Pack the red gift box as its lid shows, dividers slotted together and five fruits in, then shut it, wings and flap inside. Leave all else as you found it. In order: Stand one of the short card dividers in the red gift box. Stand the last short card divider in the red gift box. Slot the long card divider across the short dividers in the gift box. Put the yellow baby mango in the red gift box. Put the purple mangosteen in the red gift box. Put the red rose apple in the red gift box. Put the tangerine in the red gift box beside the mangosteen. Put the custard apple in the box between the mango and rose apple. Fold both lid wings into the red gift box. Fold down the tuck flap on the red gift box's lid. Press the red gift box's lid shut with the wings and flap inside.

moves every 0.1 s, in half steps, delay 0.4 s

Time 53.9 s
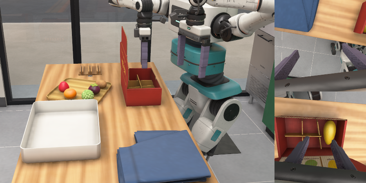C524 R512636621503599487503487401064e478574698 L554615549500600500455500589128e629553545

R479468567503514496500
R478470561503512496500
R479474555502512498503
R482476550502512498500
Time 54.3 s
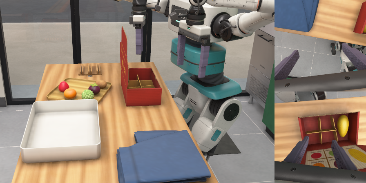C524 R506626642502599488487488401067e476569721 L554615549500600500455500589128e629553545

R480476549502512498500
R473474552502512498500
R465472553504512499500
R457478541502512498500
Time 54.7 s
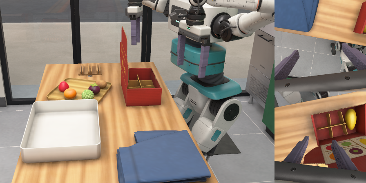C524 R502620655503599489477490403067e478569735 L554615549500600500455500589128e629553545

R450486522502514498500
R432498493502516498500e497498491
R416508466502518498500e488498465
R412520447502520498500e482500448
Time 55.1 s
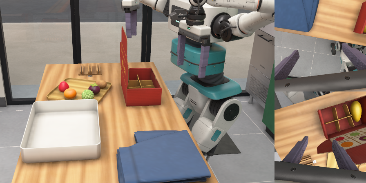C524 R496615665504599490470491405070e481570743 L554615549500600500455500589128e629553545

R417530436502522498500
R429538429502520498500
R441544425502520500500
R453552419502520500500
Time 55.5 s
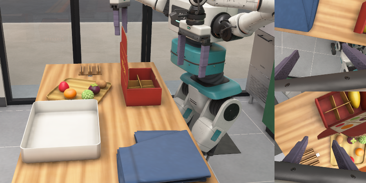C524 R479614663505599491457493410070e479570739 L554615549500600500455500589128e629553545

R462558415500520500500
R472552426500518500500
R483542442500514500500
R488536451500512500500
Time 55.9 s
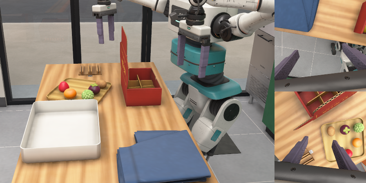C524 R465622648506600492443497418070e476573723 L554615549500600500455500589128e629553545

R489536454500510500500
R489538454500510500500
R489538456500510500500
R489538456500510500500
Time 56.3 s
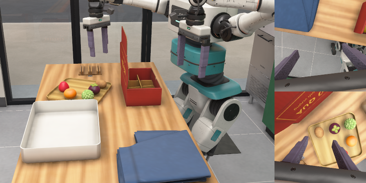C524 R460632635506600493434499425070e475576712 L554615549500600500455500589128e629553545

R491540458500510500500
R491554466500508500500
R494564475498506500500
R496544487
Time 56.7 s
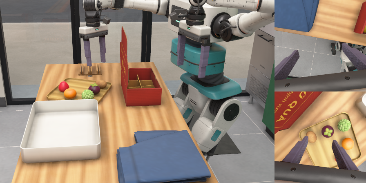C524 R457640626507600493429500430070e476580701 L554615549500600500455500589128e629553545

R499514496
R500500500500500502500
hold
hold
